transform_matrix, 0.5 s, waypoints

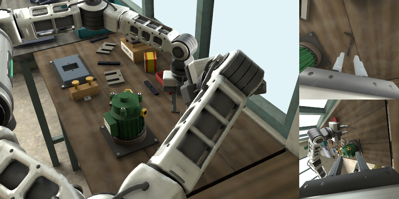R 463 -188 273, 0 71 -71, 0 -71 -71, 40. L 543 17 73, 0 0 -100, 91 -42 1, 30. Base. Camera 214 -665 679, 25 76 -60, 94 -34 -3
right matrix: 1.000 0.002 -0.005 0.463 0.005 -0.709 0.705 -0.188 -0.002 -0.705 -0.709 0.273; gripper: 0.040
left matrix: 0.415 0.910 0.004 0.543 0.910 -0.415 -0.005 0.017 -0.003 0.005 -1.000 0.073; gripper: 0.030
base: 0.000 0.000 0.000

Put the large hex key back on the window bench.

right matrix: 1.000 0.002 -0.005 0.463 0.004 -0.709 0.705 -0.188 -0.002 -0.705 -0.709 0.273
left matrix: 0.416 0.909 -0.001 0.546 0.909 -0.416 -0.004 0.022 -0.004 0.001 -1.000 0.183
